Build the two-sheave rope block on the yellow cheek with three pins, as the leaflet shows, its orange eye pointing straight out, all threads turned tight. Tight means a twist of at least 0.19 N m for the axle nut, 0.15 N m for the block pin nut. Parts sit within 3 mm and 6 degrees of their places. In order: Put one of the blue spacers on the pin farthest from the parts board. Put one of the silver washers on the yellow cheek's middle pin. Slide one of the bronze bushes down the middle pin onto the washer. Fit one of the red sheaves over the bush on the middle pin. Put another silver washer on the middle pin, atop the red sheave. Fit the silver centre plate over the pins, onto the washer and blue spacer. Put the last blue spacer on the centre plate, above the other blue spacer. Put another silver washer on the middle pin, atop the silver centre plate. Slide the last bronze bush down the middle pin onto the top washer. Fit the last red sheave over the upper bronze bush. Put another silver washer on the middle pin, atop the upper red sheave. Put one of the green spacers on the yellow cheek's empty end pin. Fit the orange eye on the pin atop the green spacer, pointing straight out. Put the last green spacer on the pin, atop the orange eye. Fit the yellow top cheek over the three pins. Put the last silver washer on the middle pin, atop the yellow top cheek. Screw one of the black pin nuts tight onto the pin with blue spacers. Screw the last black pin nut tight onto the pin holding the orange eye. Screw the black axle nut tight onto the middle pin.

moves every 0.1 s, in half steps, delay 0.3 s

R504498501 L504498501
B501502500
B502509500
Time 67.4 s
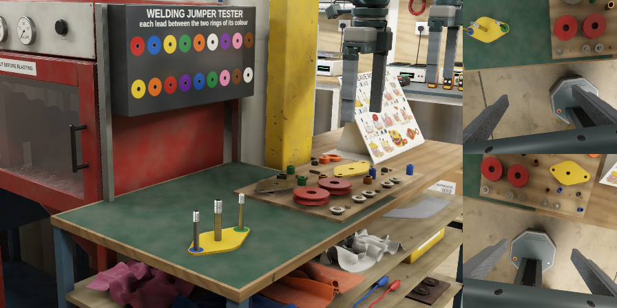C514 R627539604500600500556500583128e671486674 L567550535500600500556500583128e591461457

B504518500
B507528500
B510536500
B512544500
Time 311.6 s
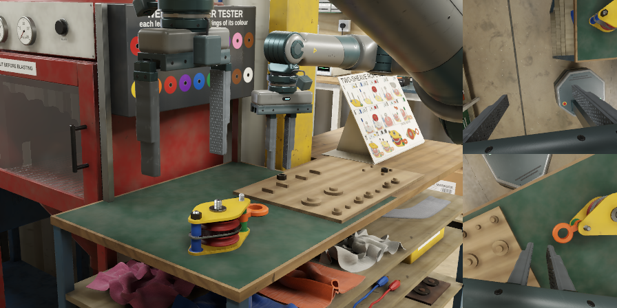C514 R532586567499600500409499459027e601525618 L488549434500600500556500583128e517476354

R617498632500446500500e659496542
R617498632500448500500
R619498632500448500500
R619500632500448500500
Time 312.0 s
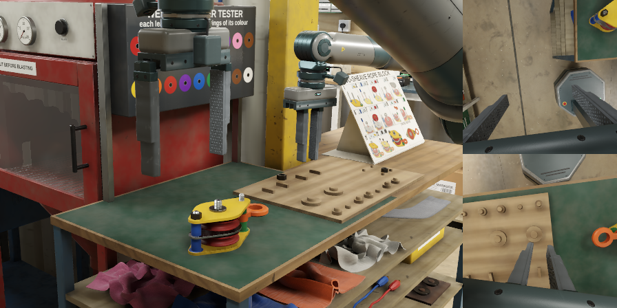C514 R551586588500600499425500434027e626525627 L488549434500600500556500583128e517476354

R617500632502448498500
R617500632502446498500
R618498630502446498500
R618498630500446500500e620492484
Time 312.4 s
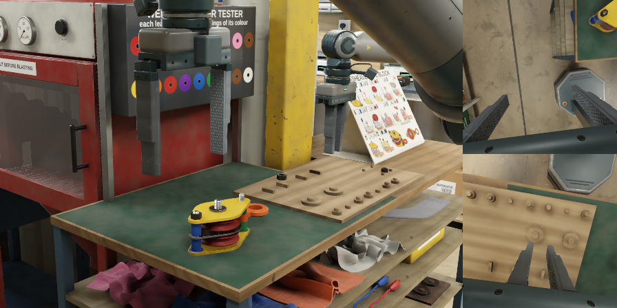C514 R569586610500600499446499416027e652525630 L489549434500600500556500583128e517476354

R618500630500448500497
R614506627502448500497
R611516623502450500500
R608526618502452500500
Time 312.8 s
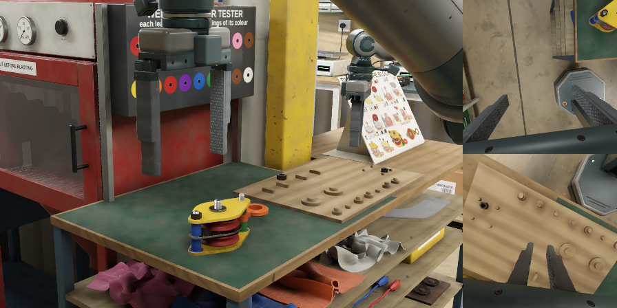C514 R587586631500600499473499404024e672524628 L489549434500600500556500583128e517476354

R597540608502456498500
R585558594502462498500
R563570570502470498500
R541570544502480500500
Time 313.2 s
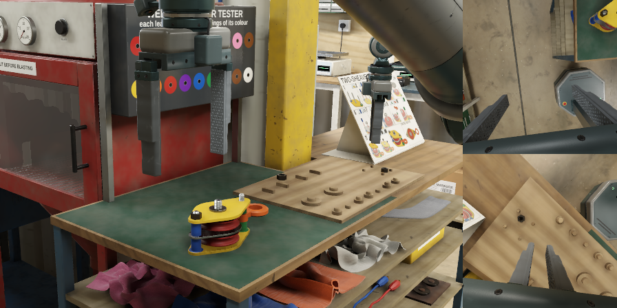C514 R602589648500600499496499400024e683525625 L489549434500600500556500583128e517476354

R523554522
R511532506
R504512501
hold
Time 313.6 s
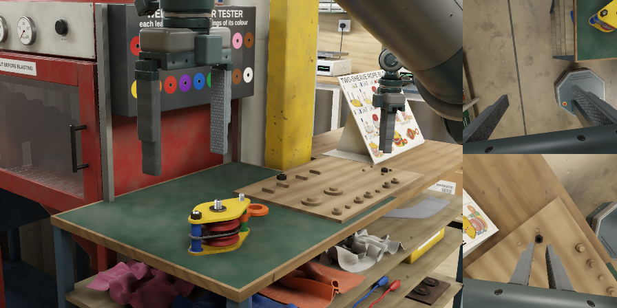C514 R612601660500600499513499401024e689527623 L489549435500600500556500583128e517476354

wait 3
R499498496
hold
R499498496
hold
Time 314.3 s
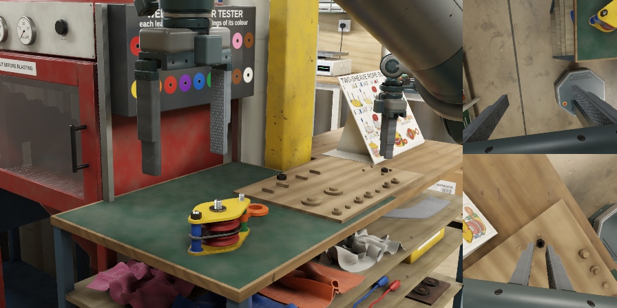C514 R613603660500600500513500401024e689527623 L489549435500600500556500583128e517476354

hold
hold
R500510498500500500503
R500524498
R500538498
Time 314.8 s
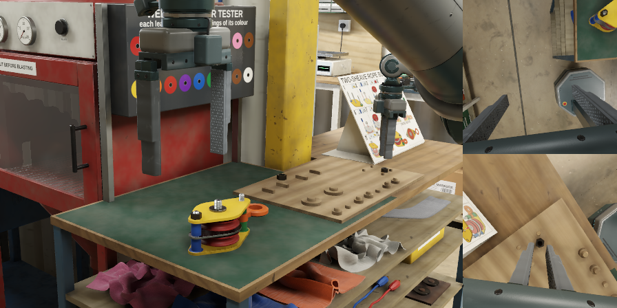C514 R612603660500600500513500401024e689527623 L489549435500600500556500583128e517476354

R502544498
R502542498
R502536498
R502524498
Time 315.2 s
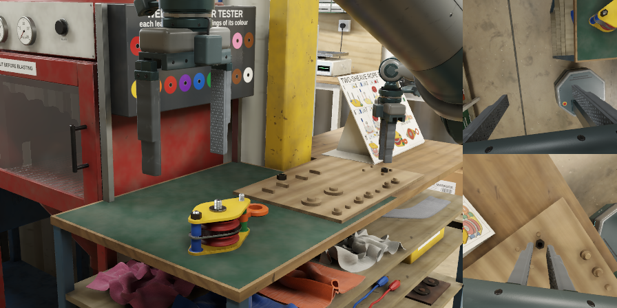C514 R612607660500600499513499401027e688528623 L489549435500600500556500583128e517476354

hold
R500502498
R500498498500500500482
hold
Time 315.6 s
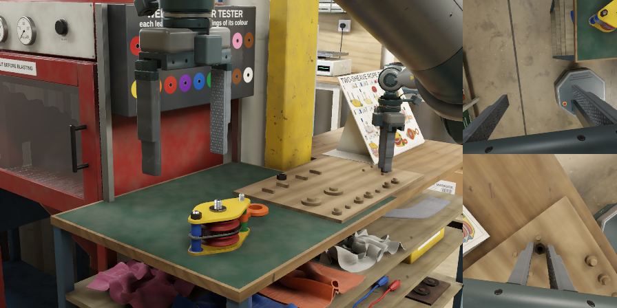C514 R613613660500600499513499401027e688530623 L489549435500600500556500583128e517476354

hold
hold
hold
hold
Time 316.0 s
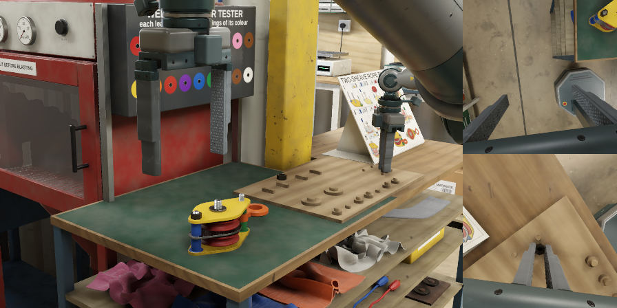C514 R612613660500600499513499401018e688530623 L489549435500600500556500583128e517476354

R500480498
R500460498
R499426496502498500500
R494402489500494498500e502474502
R478388472500480498500
R460388450500462500500
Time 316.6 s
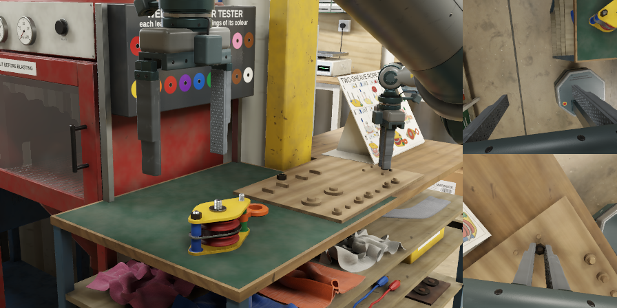C514 R612610660500600500513500401018e688529623 L489549435500600500556500583128e517476354

R436406424500442500500
R417428405500426500500
R402454388498412498500
R391472378498404498500
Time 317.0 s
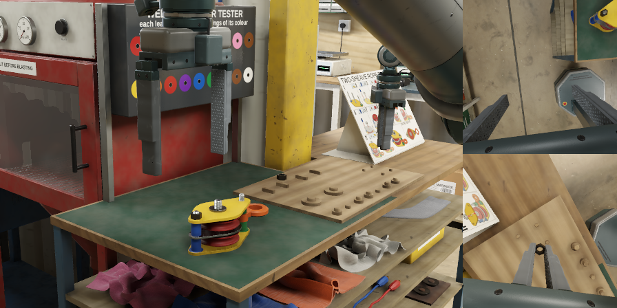C514 R608593655500600500526500403018e688525623 L489549435500600500556500583128e517476354

R388488371498400500500e398500525
R387494369498398500500e393498522
R387498367498398502500
R387498367498398502500
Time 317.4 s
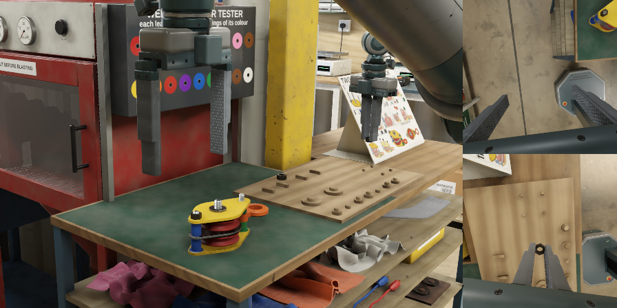C514 R590586635501600501572500431018e674524627 L489549435500600500556500583128e517476354

R387500367500398502500
R385500369500396500500
R385500369500396500500e349500494
R385500369498396500500
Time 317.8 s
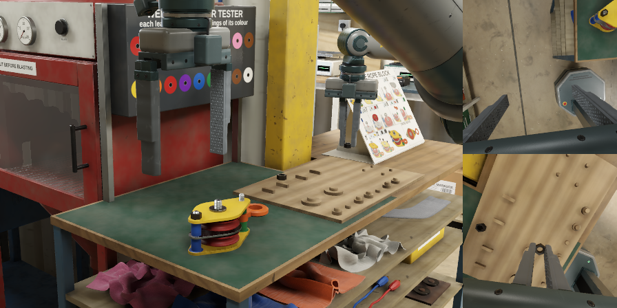C514 R572586614501600500598499481018e655525630 L489549434500600500556500583128e517476354

R387498369498398500500
R387498369498398500500
R387500369500398502500
R387500369500396502500
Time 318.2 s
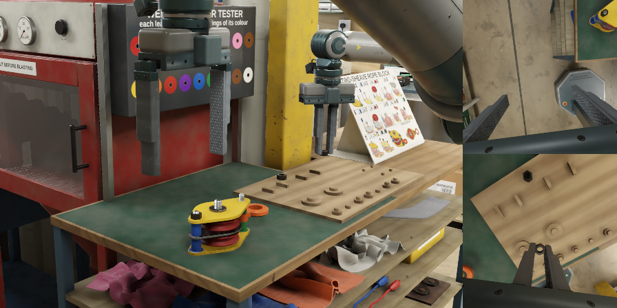C514 R556586596501600501595499531018e637525629 L488549434500600500556500583128e517476354

R387500369500396502500
R388500371500398502500e351498424
R390502373500400502500e358494417
R395502376500404502500
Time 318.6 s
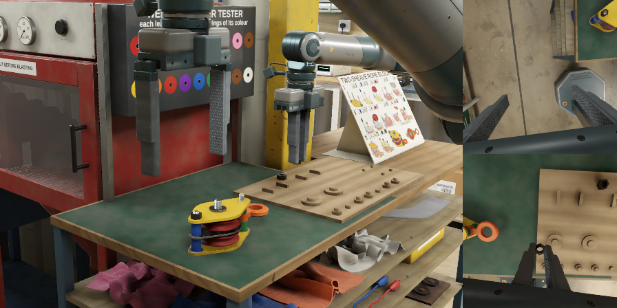C514 R535586573501600501558499582018e605526620 L488549434500600500556500583128e517476354

R402506386500408500500
R410508395500416500500
R429512417500432502500
R448516438500450502500
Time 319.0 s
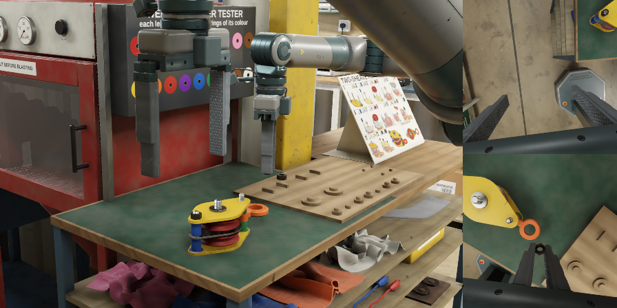C514 R518587553501600501507499600018e583525606 L488549434500600500556500583128e517477354

R472514465
R487508483500486502500
hold
hold
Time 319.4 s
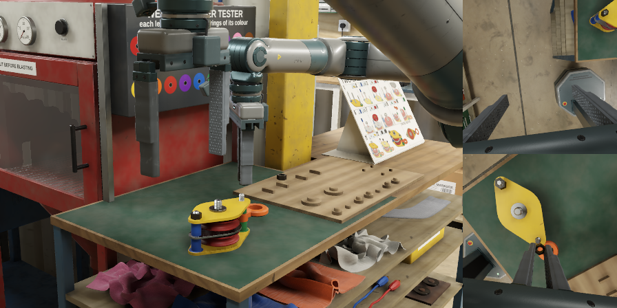C514 R508589542501600501477499597018e573525597 L488549434500600500556500583128e517477354

R504498501
hold
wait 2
R506498503
R508498503
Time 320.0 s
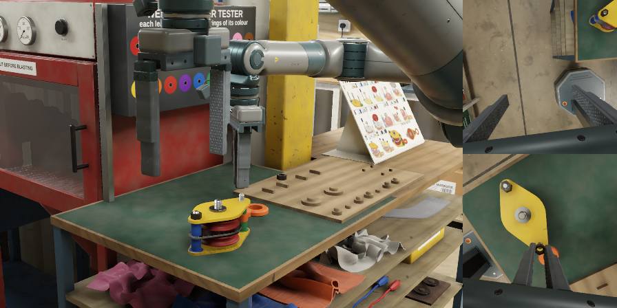C514 R507590541500600501473499596018e572526595 L488549434500600500556500583128e517477354

hold
hold
hold
R504502501500490500500
R504504501498478500500
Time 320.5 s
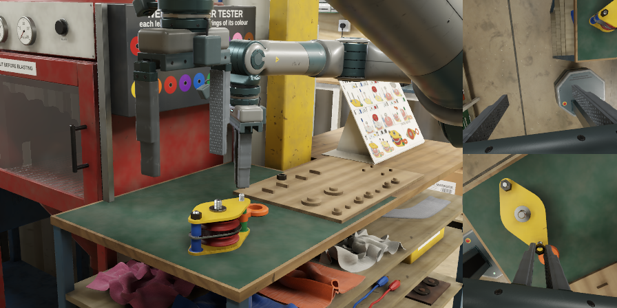C514 R507590541500600501473499596018e572526595 L488549434500600500556500583128e517477354

R504508501498466500500
R504510503498462502500
R504510501498464502500
R504510501500470502500
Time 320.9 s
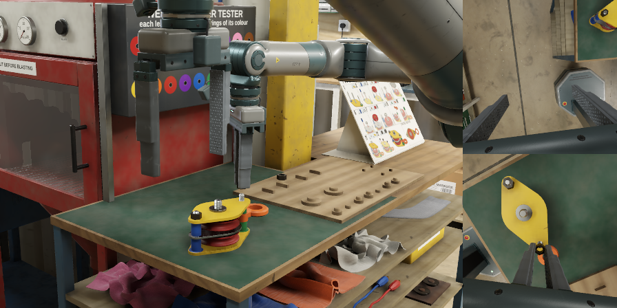C514 R507590541501600500464500593018e572527596 L488549434500600500556500583128e517477354

R504512501500480500500
R502514500500488500500
R502516500
R502516500
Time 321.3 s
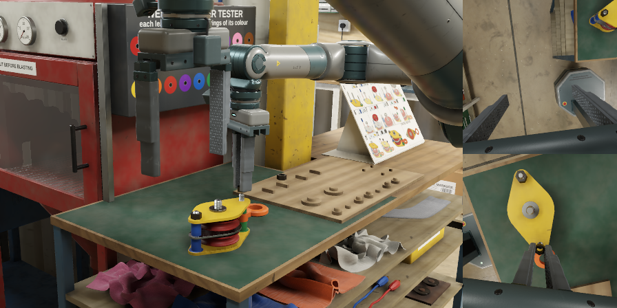C514 R508592541500600500448500586018e573528596 L488549434500600500556500583128e517477354

hold
hold
hold
R504504501500522500500
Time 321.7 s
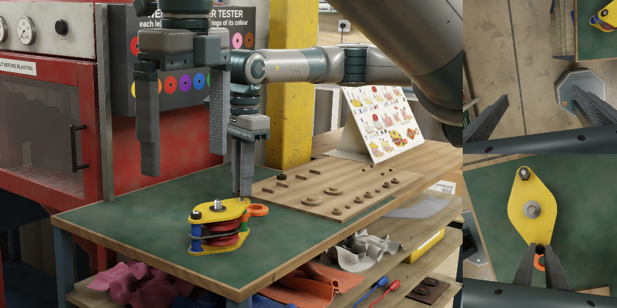C514 R507595541500600500446500584018e573529596 L488549434500600500556500583128e517477354

R504504501500548500500
R504502501500584500500
R504502501500610500500
R504502501500628500500
R504502501500638500500
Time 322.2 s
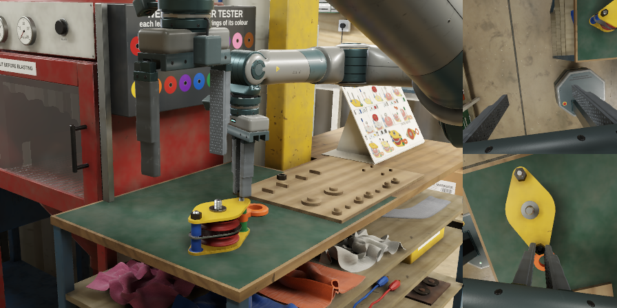C514 R507595541500600500454500589018e573529596 L488549434500600500556500583128e517477354

R502502500498642500500
R502502500498642500500
R502502500498642500500
R502502500500642500500
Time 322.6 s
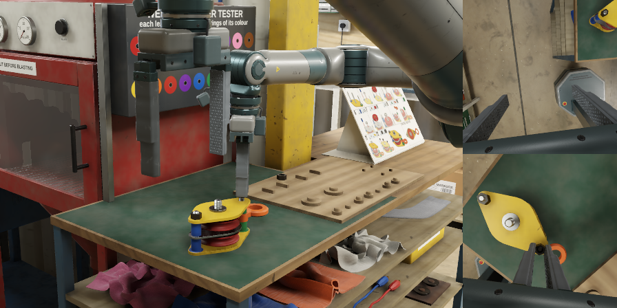C514 R507595541500600500525500597018e573531596 L488549434500600500556500583128e517477354

R504502501500642500500
R504502503500642500500
R504502503498642500500
R504502503498642500500
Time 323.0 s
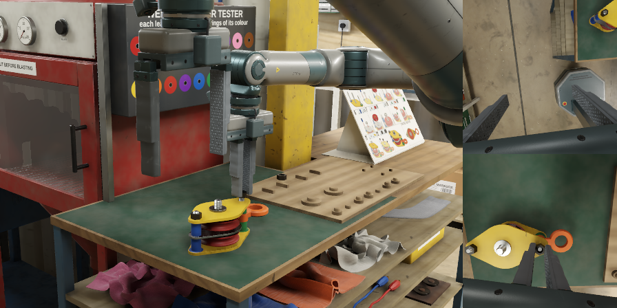C514 R507595541500600500586500552018e573532596 L488549434500600500556500583128e517477354

R504502503498642500500
R504502503500642500500
R504502503500642500500
R504502503500642500500
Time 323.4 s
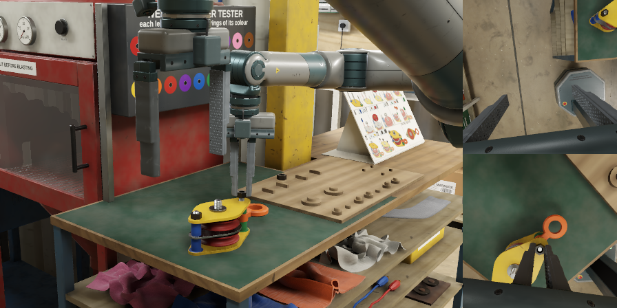C514 R507595541500600500597500477018e573533596 L488549434500600500556500583128e517477354

R504502503498642500500
R504502503498642500500
R506502503498642500500
R506502503498644500500
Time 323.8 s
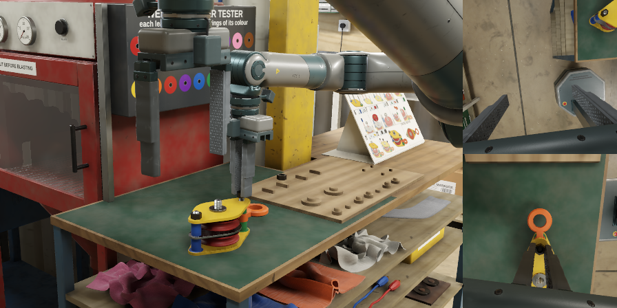C514 R507595541500600500554500416018e573535595 L488549434500600500556500583128e517477354

R506500503498644498500
R506500501498642498500
R506500501498642498500
R506500501500642498500
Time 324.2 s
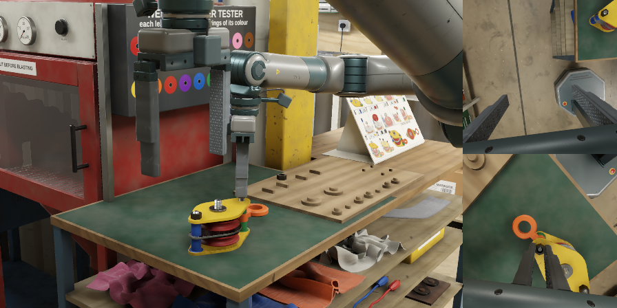C514 R507595541499600500480499402018e573537595 L488549434500600500556500583128e517477354

R506500501500642498500
R506500501498642498500
R506500501498640500500
R506500501498638500500
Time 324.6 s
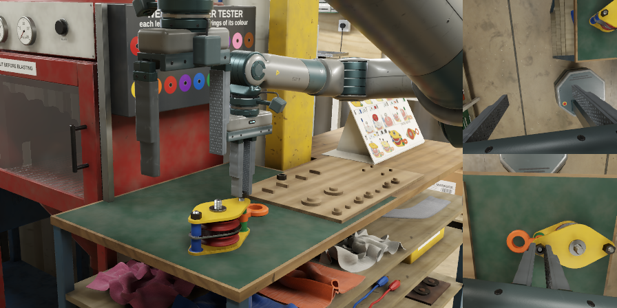C514 R507595541500600500417499445018e573539595 L488549434500600500556500583128e517477354

R504500501500620500500
R504500501500594498511
R504500501500560498500
hold
